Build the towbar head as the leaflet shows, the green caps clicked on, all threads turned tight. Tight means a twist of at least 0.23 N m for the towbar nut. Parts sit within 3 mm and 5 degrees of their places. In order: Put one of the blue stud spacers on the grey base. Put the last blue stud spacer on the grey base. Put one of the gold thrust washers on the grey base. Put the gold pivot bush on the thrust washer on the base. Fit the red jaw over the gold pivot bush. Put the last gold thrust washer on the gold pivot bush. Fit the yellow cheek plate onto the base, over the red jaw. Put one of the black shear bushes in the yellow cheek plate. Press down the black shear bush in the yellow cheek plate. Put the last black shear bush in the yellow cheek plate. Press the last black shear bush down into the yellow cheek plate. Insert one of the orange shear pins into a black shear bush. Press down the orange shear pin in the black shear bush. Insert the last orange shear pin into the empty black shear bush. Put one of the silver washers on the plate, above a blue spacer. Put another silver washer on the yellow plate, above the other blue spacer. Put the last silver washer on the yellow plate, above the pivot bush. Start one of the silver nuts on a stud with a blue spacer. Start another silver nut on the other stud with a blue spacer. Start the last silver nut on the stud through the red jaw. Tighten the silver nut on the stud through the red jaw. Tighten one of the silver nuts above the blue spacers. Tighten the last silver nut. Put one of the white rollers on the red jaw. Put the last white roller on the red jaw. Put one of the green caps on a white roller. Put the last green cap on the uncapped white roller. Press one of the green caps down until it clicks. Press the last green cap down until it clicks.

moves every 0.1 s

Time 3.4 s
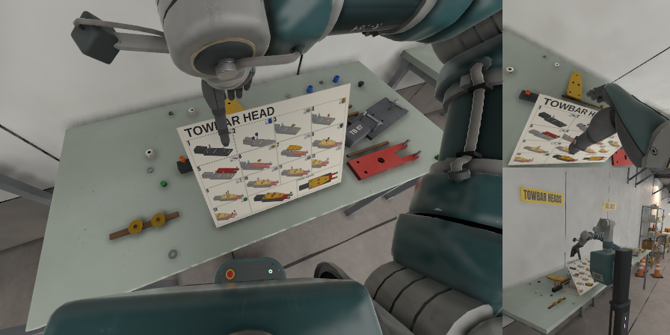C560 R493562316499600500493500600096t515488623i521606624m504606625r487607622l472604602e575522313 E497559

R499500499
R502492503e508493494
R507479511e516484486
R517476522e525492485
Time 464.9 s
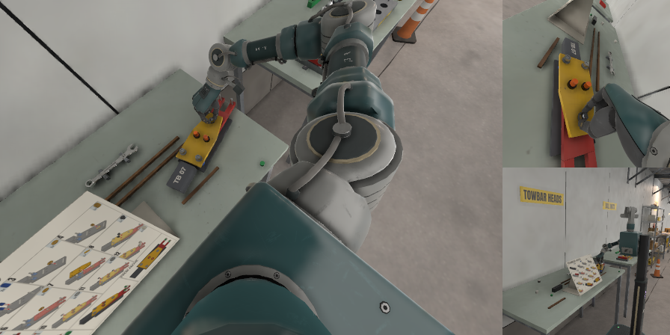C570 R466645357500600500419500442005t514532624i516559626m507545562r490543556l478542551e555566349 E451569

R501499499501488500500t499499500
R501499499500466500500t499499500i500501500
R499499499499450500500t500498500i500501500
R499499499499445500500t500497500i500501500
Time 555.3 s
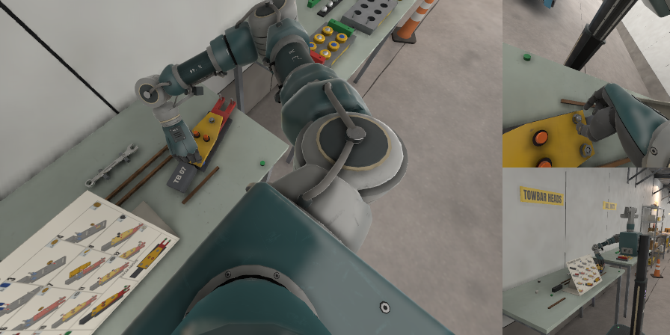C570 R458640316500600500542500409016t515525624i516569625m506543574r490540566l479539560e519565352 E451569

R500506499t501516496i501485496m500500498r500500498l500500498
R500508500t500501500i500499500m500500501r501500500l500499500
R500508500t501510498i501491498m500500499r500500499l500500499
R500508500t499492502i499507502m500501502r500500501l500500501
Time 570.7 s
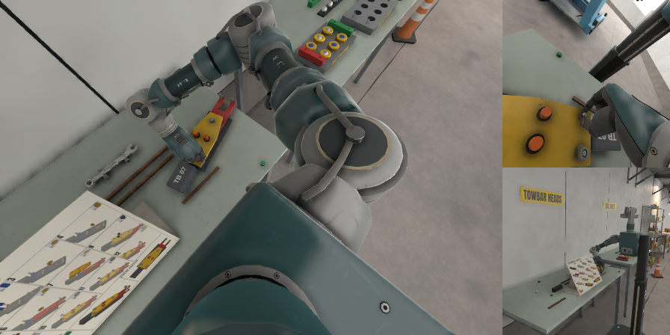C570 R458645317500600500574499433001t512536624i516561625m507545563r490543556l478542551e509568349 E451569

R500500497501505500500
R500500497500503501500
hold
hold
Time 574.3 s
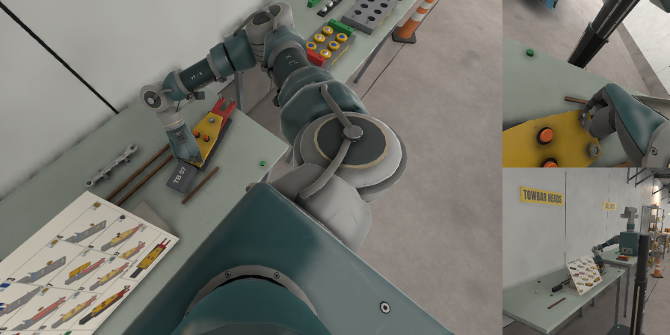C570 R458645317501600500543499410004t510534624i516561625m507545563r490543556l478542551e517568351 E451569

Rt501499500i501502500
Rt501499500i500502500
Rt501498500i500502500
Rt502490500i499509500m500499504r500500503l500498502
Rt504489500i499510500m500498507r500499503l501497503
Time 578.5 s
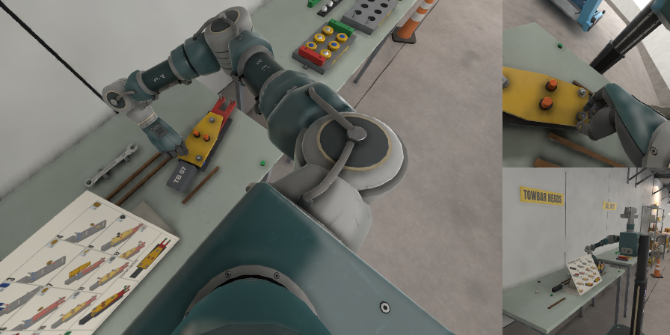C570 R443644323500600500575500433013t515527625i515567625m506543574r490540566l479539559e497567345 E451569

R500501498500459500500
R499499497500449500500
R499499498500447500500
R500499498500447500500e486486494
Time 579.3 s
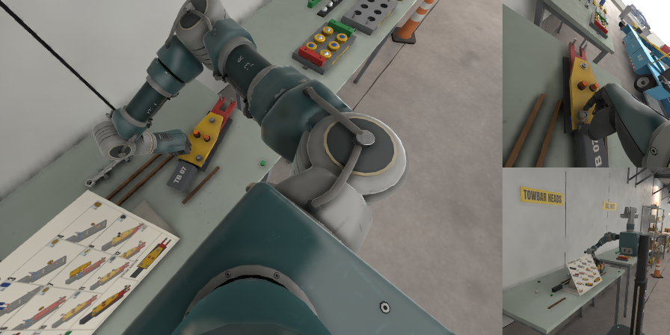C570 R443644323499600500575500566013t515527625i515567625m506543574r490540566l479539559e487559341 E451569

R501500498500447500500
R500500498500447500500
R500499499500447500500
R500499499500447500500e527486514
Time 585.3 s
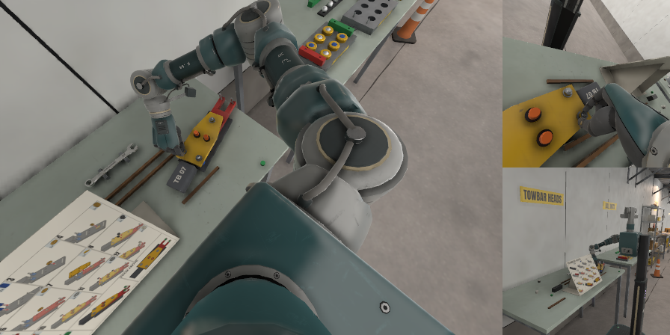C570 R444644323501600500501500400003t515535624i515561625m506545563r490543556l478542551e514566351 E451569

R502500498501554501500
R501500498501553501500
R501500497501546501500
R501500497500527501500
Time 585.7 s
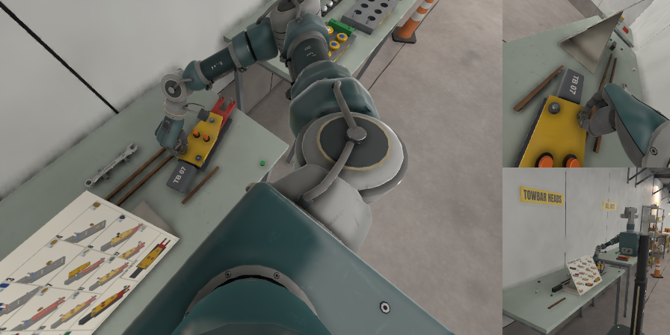C570 R443644324501600500433500426003t515535624i515562625m506545563r490543556l478542551e531563353 E451569

hold
hold
Rt502514495i503485495
Rt501507498i501493498
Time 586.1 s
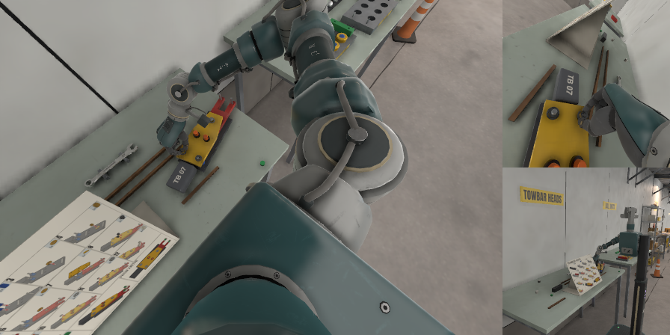C570 R443644323500600499427499431003t515535624i516562625m506545563r490543556l478542551e533562353 E451569

R501500497501500500500t500499500i500501500
hold
Rt500499500i500502500
R500500499t501498500i500502500
Rt501497500i500504500
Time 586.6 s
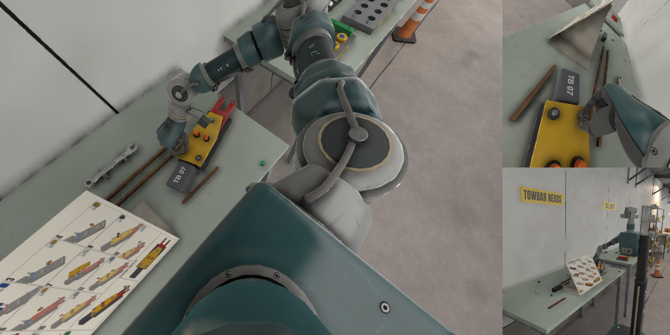C570 R444644323500600500427500431007t515532625i515564625m506545563r490543556l478542551e533562353 E451569

Rt501497500i500503500
Rt500495500i500501500m500499504r500499504l500499503
Rm500498507
R500500498500499500500m500499509r500498507l501498506
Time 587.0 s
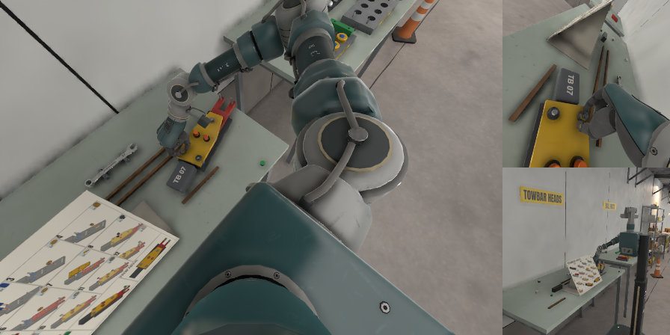C570 R444644323500600500427500431012t515527625i515566625m506543566r490542558l478541553e532562353 E451569

R500500498500485500500m500500505r500500504l500499503e494511498
R500500499500465500500m500501504r500501504l500500503
R499499499500452500500m500500502r500500502l500500502
R498499499499447500500m500500502r500500502
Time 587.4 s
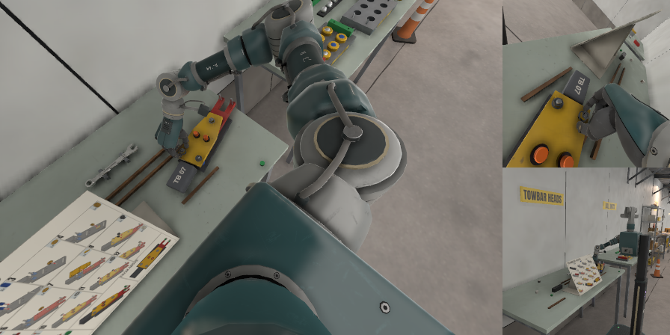C570 R443645324500600500462500408013t515527625i516566625m507543573r490542564l478540557e525567352 E451569

R499499498499445500500m500500502
R500499498499445500500r500499501l501500501
R500498499500446500500r500499501
R500498499501446500500
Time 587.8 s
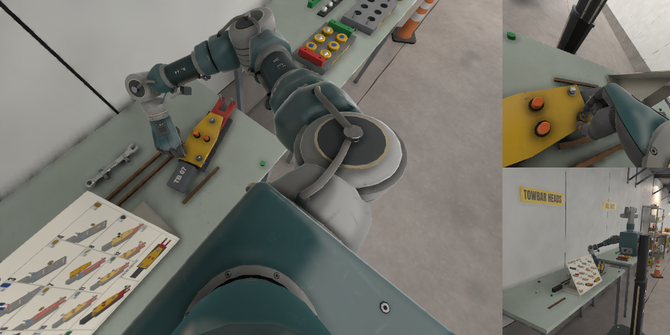C570 R443645323499600499538499408013t515527625i516566625m507543574r490541565l479540559e506569348 E451569

R500499499501445500500r500499501l500499501
R500499499501445499500
R499499499501446499500e469489487
R500499499501446500500
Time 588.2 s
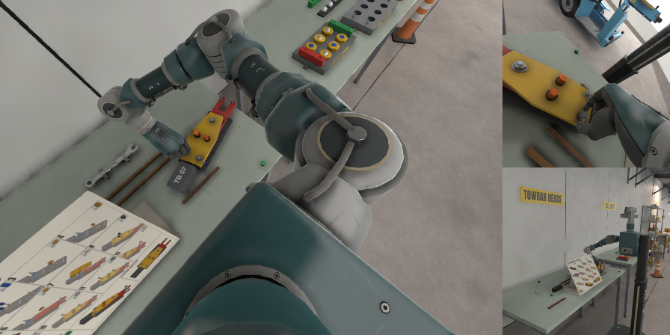C570 R444645323500600499592500462013t515527625i516566625m507543574r490540566l478539560e492567343 E451569

R500499499500445500500
R500499499500445500500
R500499498500446500500
R500499498500447500500
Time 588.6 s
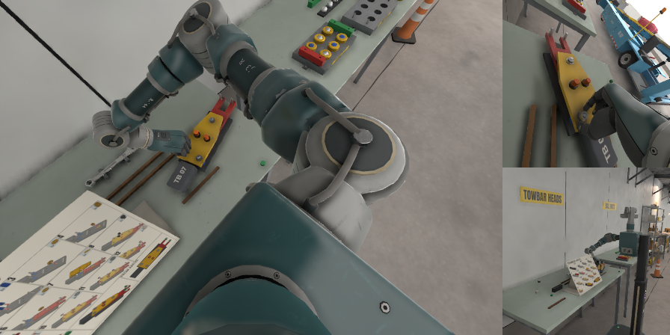C570 R444644323500600500592500540013t515527625i516566625m507543574r490540566l478539560e487561341 E451569

R500500498500447500500
R500500499500446500500
R501499499500446500500
R501499498500446500500
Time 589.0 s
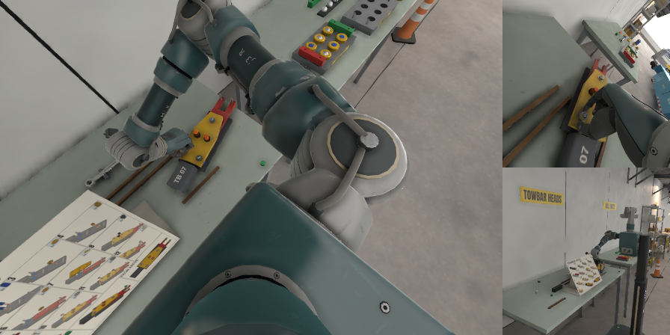C570 R444645323500600500537500593013t515527625i516566625m507543574r490540566l478539560e489554343 E451569

R500499498500447500500
R500500498500447500500e530488515
R500500499499446500500e547500520
R501500499499446501500
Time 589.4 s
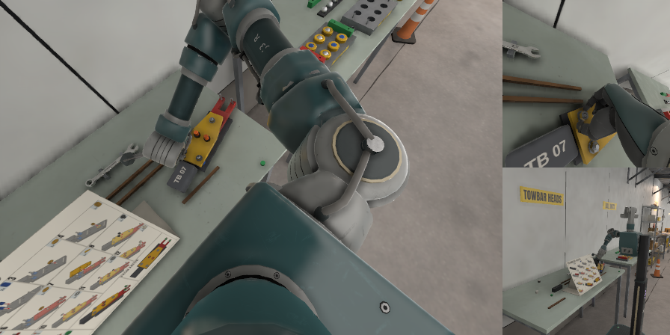C570 R444645323501600500460501592013t515527625i516566625m507543574r490540566l478539560e501549349 E451569

R501500499499446501500
R500499499500446500500
R500500500500446500500
R500500500499446500500e552513507
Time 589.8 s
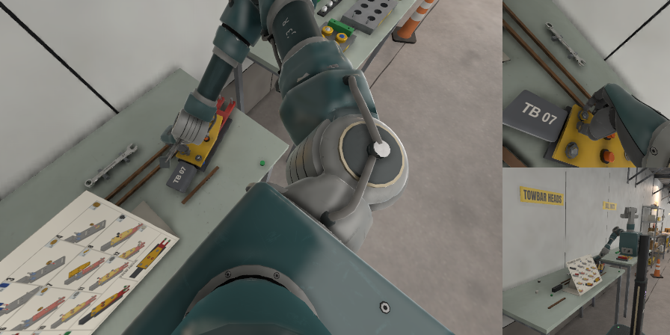C570 R444644323501600501407501536013t515527625i516566625m507543574r490540566l478539560e516542353 E451569

R500499501499460501500e554532507
R500498502499479502500
Ri500501501
R498500499500500500500
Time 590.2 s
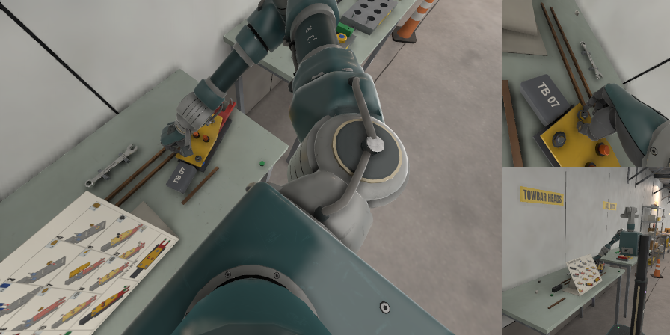C570 R443645323500600500400500500013t515527625i516567625m507543574r490540566l478539560e529550354 E451569

hold
Rt500502500i500498500
Rt500506500i500493500
hold
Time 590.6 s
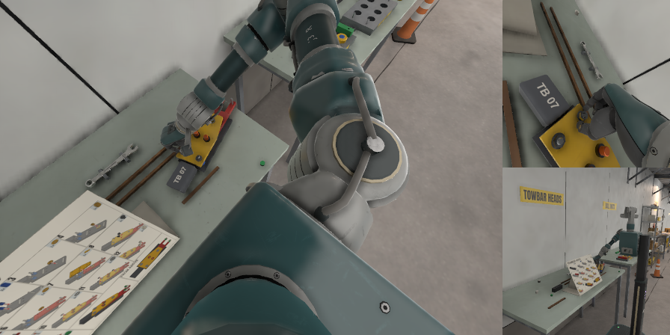C570 R444645323500600500400500501011t515528625i516565626m507543574r490540566l478539560e529550354 E451569

Rt499505500i500493500e504503501
Rt500505500i500497499
Rt500502499i501495499
Rt501508497i502489496m500500498r500500499l501500499
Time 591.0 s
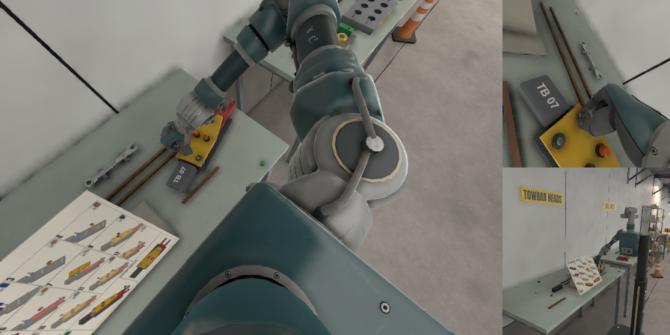C570 R444644323500600500400500501005t515533625i515562626m507543575r490540566l478539560e530551354 E451569

Rt502514495i503482494m500500497r500500497l501500497
R500500498t501517494i503480492m500500497
Ri503481493m500500497r500500497
Rm500500497r500500497l501501497e504503500
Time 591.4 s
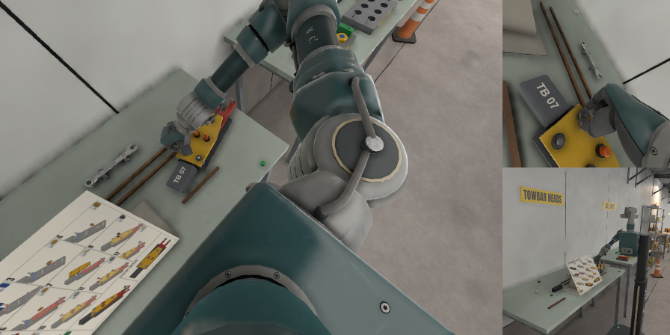C570 R444644323500600500400500501003t515533624i516560626m507544571r490540563l479539557e530551354 E451569

R501500498500513500500m500500497
R501500498500535500500t502516494m500500497r500500497
R500499499501550500500m500500497r500501497l500500498e491532498
R500499499501555500500e472526496
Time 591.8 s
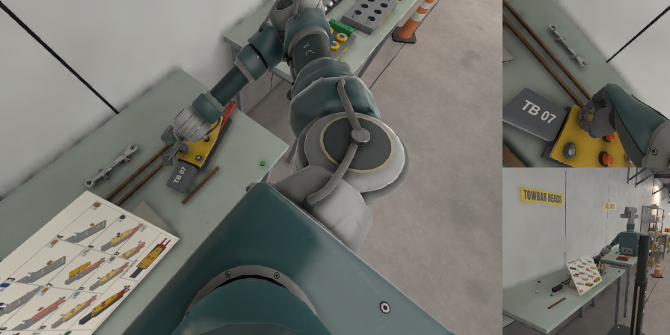C570 R444645323500600499413501550003t514534624i516560626m507544567r490540559l479540554e530561354 E451569

R500499498501555500500t503516495m500500497r500501497l500500498e460521494
R500499498501555500500
R500499498501554500500t504516495m500500497r500501498l500501499
R500499498501554499500e455516486
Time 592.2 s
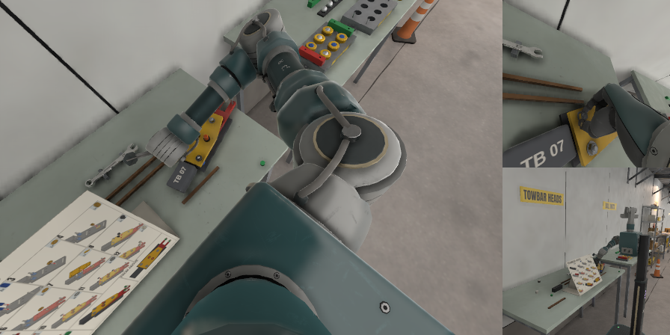C570 R444645323499600499474501597003t514533624i516560626m507544564r490541557l479540552e514571350 E451569

R500499498501555499500e451499486
R499499497501555499500i503483494m500501499r499501499l500501499e450484486
R499499498501554499500e454476486
R499499498501554499500e460472486
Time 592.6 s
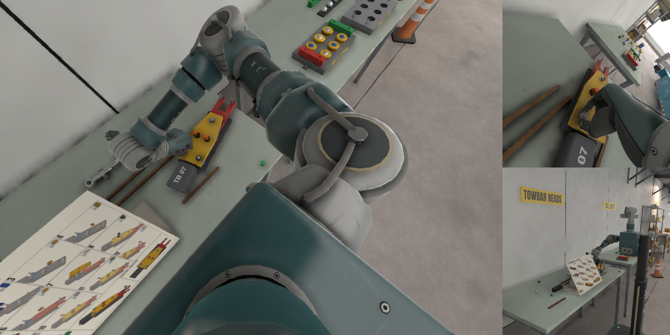C570 R444645323500600500550500587004t515533624i516560626m507545563r490542556l478542551e495567345 E451569

R499499499501555499500e471479488
R499499499500555500500e481488491
R499499499500555500500e491497495
R499499499500555500500
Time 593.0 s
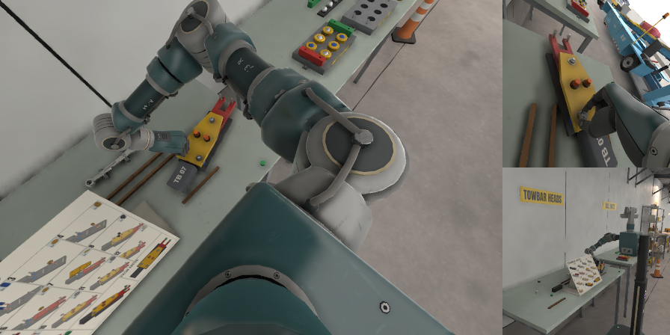C570 R444645323500600500597500525004t515534624i516560626m507545563r490542556l478542551e486561341 E451569

R499499499500555500500
R500499500500554500500
R500499500501554500500
R500500500501554500500e523506511
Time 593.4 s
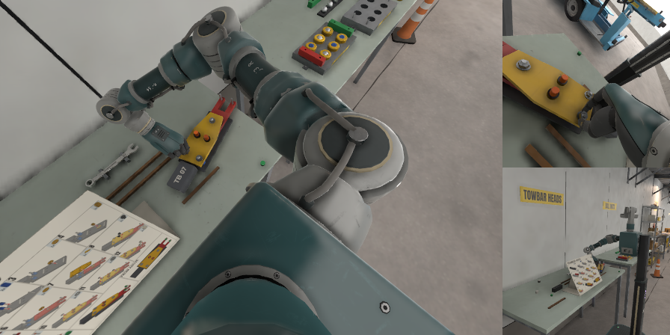C570 R444645323501600500586500449004t515534624i516560626m507545563r490542556l478542551e492566343 E451569

R500500499501554501500
R501499499501554501500e538510514
R501500500501554501500
R501500500500554500500
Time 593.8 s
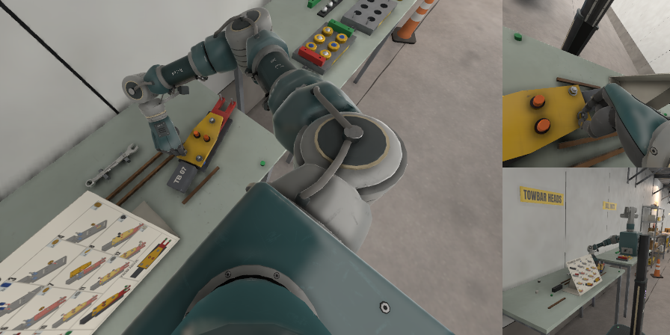C570 R443645323500600500525500403004t514534624i516560626m507545563r490542556l478542551e507569349 E451569

R501500499501554500500t505516494r500501500
R501500499501554501500
R501500499501554501500e547491507
R502501499501553501500
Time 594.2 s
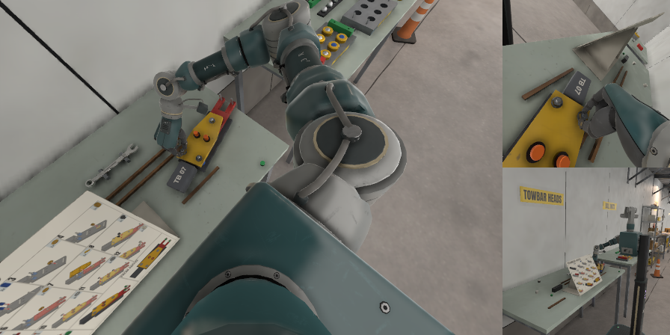C570 R443645323501600500449500414004t515534624i516560626m507545563r490543556l478542551e526568352 E451569

R501500498501541501500
R501500498500521501500
R501500498
hold
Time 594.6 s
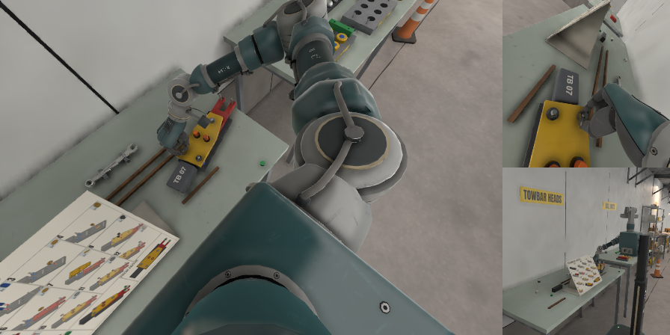C570 R443645323500600499427499432004t515534624i516560626m507545563r490543556l478542551e533565353 E451569

R501500498501499500500
Rt502508498i501491497
Rt500499500i500499500
Ri500501500
Rt500499500i500501500
R501500499t500498500i500502500
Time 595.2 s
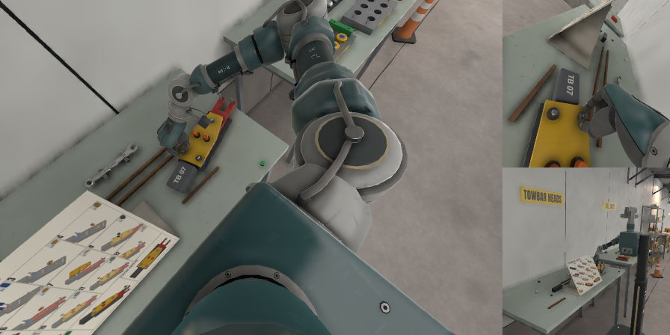C570 R443645323500600499428499431007t515532624i516562626m507545563r490543556l478542551e533565353 E451569

Rt501497500i500502500
Rt500495500i499506499m500499504r500500503l500499503
Rt500497500r500499504
Rm499499508r500497505l501498506
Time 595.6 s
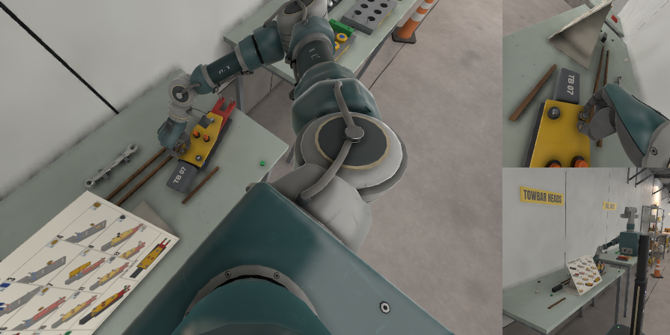C570 R444645323500600499428499431013t515528624i515568625m507544566r490542559l478541554e533565353 E451569

Rt500499500i500501500r500498505
R500500499501488500500i500499500r500500504l500500503
R500500499500467500500m500500502r500501503l500500502
R499500498499452500500i500498500m500500502r500500502l500500502
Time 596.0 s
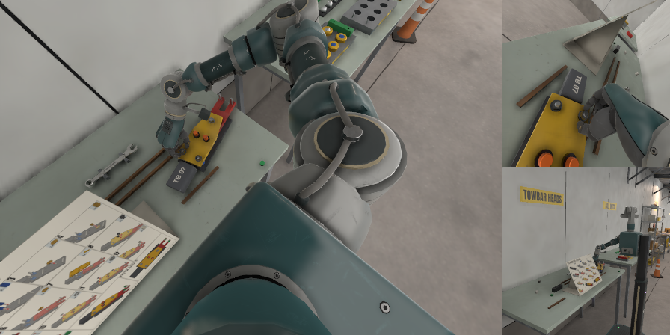C570 R443645324500600500451500413013t515527624i515568625m506543571r490541564l478540558e529566353 E451569

R498500498499447500500i500498500m500500502r500500502
R499499498500446500500i500498500m500500502
R500499498500445500500m500501502r500499501
R500499499500445500500r500499501
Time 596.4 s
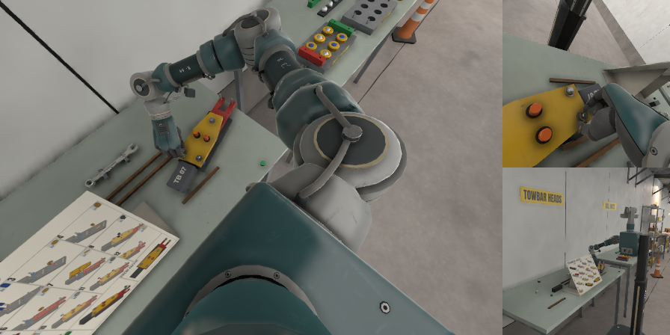C570 R443645323499600499527499404013t515527624i515566625m506543574r490540566l478539559e511570350 E451569

R500499499500446500500
R500499499501446500500i500501500
R500499499501445500500
R500499499501445500500
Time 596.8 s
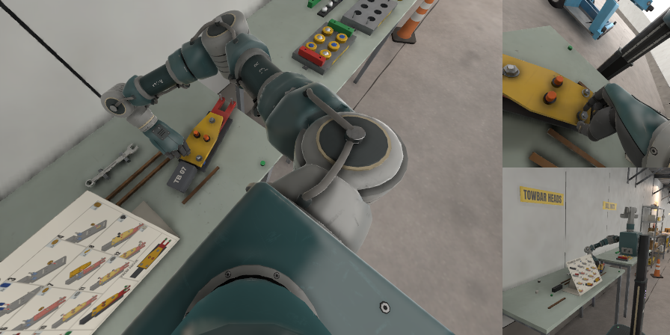C570 R444645323499600499588500452013t515527624i515567625m506544574r490540566l478539559e496569344 E451569

R500500498500446500500
R500500498500446500500
R500499499501446500500
R500499499501446500500
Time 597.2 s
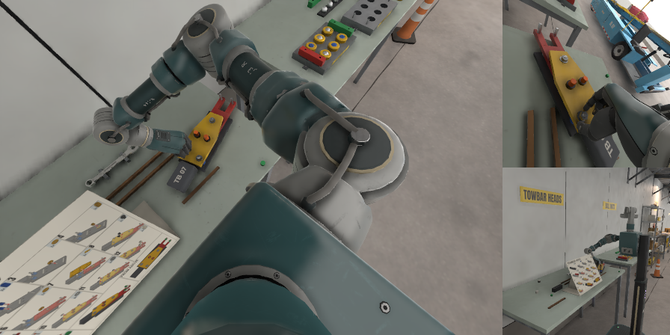C570 R444645323500600500596500528014t515527624i515567625m506544574r490540566l478539559e488565341 E451569

R500499498500446500500e495482500
R500500498500446500500
R500499498500446500500
R501499499500447500500e512486508
